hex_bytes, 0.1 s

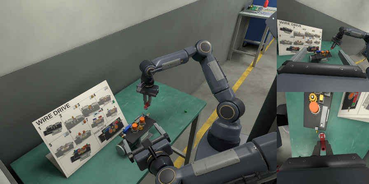R 35 703 864, 0 100 0, -91 0 42, 15. L -1 520 464, -33 21 92, 89 -26 38, 110. Base. Camera 1664, -1 59 81, 100 2 0

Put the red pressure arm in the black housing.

8D18047C77F67F28D8EF6800800800800800800000800800800
